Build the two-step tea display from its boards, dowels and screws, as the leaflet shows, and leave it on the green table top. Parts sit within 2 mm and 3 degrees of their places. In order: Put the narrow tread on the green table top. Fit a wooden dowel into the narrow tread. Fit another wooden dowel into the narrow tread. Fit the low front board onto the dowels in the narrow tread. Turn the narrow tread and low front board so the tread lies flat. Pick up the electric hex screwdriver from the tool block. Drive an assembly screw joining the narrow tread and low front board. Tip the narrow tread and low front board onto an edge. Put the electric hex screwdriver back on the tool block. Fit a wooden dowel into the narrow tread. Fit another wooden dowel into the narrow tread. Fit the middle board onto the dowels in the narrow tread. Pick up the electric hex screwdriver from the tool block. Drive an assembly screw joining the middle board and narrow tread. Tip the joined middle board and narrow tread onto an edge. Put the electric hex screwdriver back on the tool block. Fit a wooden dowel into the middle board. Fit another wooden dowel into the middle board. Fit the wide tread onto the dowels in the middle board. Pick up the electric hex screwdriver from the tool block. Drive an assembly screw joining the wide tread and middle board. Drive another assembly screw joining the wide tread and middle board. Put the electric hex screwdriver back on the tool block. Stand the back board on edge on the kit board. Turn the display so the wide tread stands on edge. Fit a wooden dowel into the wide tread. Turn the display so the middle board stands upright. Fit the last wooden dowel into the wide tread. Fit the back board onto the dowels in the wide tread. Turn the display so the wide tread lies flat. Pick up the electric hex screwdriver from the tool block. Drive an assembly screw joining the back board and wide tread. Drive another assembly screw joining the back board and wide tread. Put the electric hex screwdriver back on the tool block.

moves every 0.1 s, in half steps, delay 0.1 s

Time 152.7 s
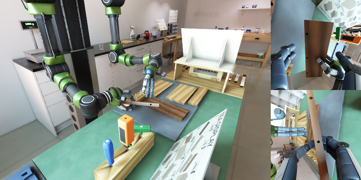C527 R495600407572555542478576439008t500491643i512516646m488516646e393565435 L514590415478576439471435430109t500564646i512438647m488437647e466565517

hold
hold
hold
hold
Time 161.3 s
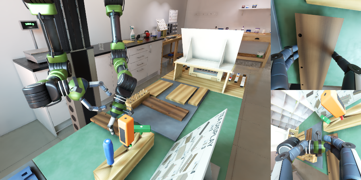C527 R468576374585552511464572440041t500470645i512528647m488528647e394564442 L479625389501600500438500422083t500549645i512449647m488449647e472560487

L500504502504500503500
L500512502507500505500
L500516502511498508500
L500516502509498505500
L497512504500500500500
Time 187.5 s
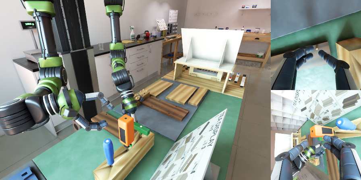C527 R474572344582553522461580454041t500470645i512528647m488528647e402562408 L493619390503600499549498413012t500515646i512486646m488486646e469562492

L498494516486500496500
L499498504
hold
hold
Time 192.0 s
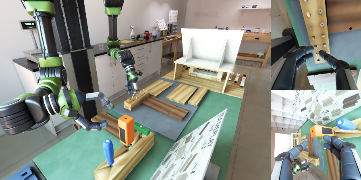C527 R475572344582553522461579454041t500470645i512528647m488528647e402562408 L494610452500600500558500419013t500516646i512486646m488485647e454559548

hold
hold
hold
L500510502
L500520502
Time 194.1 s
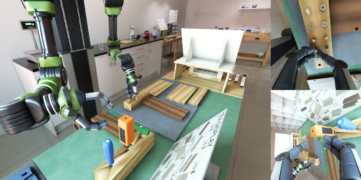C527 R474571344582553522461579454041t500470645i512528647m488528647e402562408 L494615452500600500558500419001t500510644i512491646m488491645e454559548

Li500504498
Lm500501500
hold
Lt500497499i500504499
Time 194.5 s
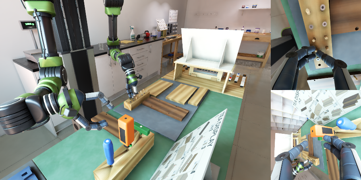C527 R474571344582553522461579454041t500470645i512528647m488528647e402562408 L494615452500600500558500419000t500509644i512491646m488493645e454559548

hold
hold
Lt500498499i500503499
Lt500499500m500499500
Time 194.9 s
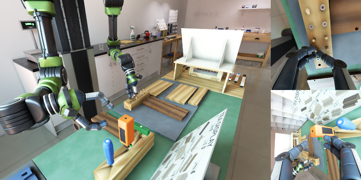C527 R474571344582553522461579454041t500470645i512528647m488528647e402562408 L494615452500600500558500419000t500508644i512490646m488494645e454559548

Lt500500501i500502499
Lm500498501
hold
Lt500500499i500501500
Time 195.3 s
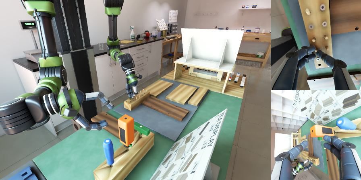C527 R474571344582553522461579454041t500470645i512528647m488528647e402562408 L494615452500600500558500419000t500509645i512490646m488493645e454559548

hold
hold
Lm500499500
Lt500499500i500503499m500501500
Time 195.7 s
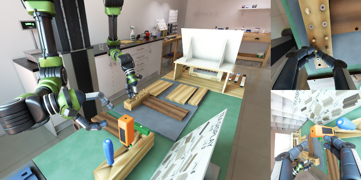C527 R474571344582553522461579454041t500470645i512528647m488528647e402562408 L494615452500600500558500419002t500510645i512490647m488492646e454559548

Lt500497499i500504498m500502499
Lt500496499i500505498
Li500504499
Lt500498499i500502499m500499500
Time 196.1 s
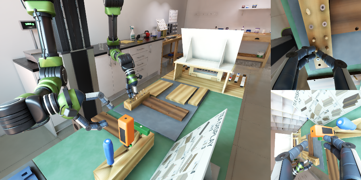C527 R474571344582553522461579454041t500470645i512528647m488528647e402562408 L494615452500600500558500419000t500509645i512491646m488493645e454559548

L500490502t500499500
L500478502t500501500i500502500
L498470502i500502500m500499501
L496468499
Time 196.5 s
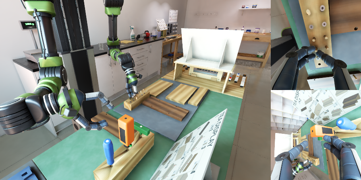C527 R474571344582553522461579454041t500470645i512528647m488528647e402562408 L494614452500600500558500419001t500509645i512490646m488492645e454559548

L474460482502500500500t500499500
L450450460504500503500i500501499
L424456440
L410472429505502505500
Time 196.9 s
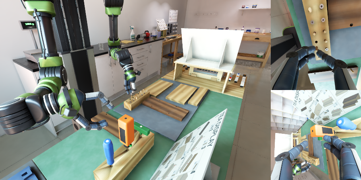C527 R474571344582553522461579454041t500470645i512528647m488528647e402562408 L490607449500600501558501418002t500510645i512491647m488492646e458560546

L404494425
L403510422505502505500i500501500
L404528425505500505500
L408542429505500505500m500499500
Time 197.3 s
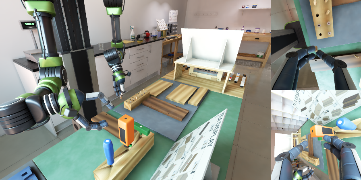C527 R475571344582553522460579454041t500470645i512528647m488528647e402562408 L473605436498600504557504418002t500510645i512490647m488492646e466564533

L415560434503500505500
L424570442503502505500
L448556460
L474530482
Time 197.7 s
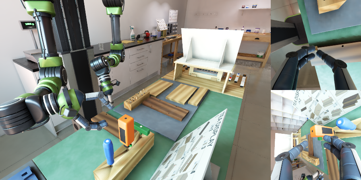C527 R474571344582553522461579454041t500470645i512528647m488528647e402562408 L458615423496600507557508418002t500510645i512490647m488491646e466565518

hold
hold
hold
hold
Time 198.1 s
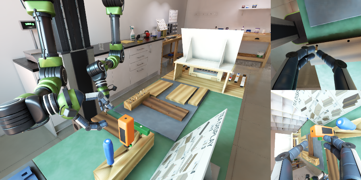C527 R474571344582553522461579454041t500470645i512528647m488528647e402562408 L454618420495600508556509418002t500510645i512490647m488491646e465565515

hold
L498506502499500494500
L498514502498500490500
L498518502500500490500
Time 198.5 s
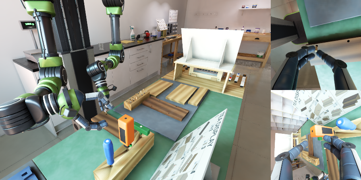C527 R474571344582553522461580454041t500470645i512528647m488528647e402562408 L454619420497600507556508418002t500510645i512490647m488491646e465565515

L500518502
L500512502
hold
hold
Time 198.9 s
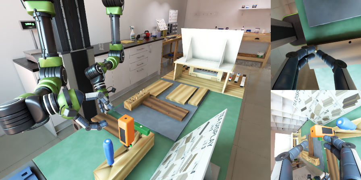C527 R474571344582553522461580454041t500470645i512528647m488528647e402562408 L454622420500600507557506418002t500510645i512490647m488491646e465565515

L499500504
Li500501500
Lt500501500i500499500m500499500
Lt500503500i500497500m500497500
Lt500504500i500496500m500496500
Lt500504500i500496500
Lm500497500
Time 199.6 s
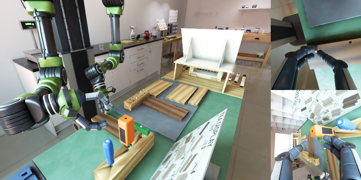C527 R474571344582553522461580454041t500470645i512528647m488528647e402562408 L454622420500600507557506418007t500512645i512488647m488489646e465565515

Lt500502500
L500496502498500500500
L497484508492500497500
L496474514487500494500
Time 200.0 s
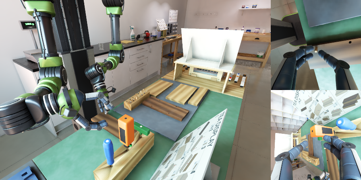C527 R474571344582553522461580454041t500470645i512528647m488528647e402562408 L454622420500600507557505418012t500515645i512485647m488486646e465565515

L494474525475500490500
L493482533470500487500
L494490527475502490500
hold
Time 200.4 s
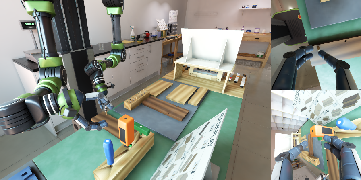C527 R474571344582553522461580454041t500470645i512528647m488528647e402562408 L453618424507599492557490418013t500515645i512485647m488486646e467565523

hold
hold
hold
hold
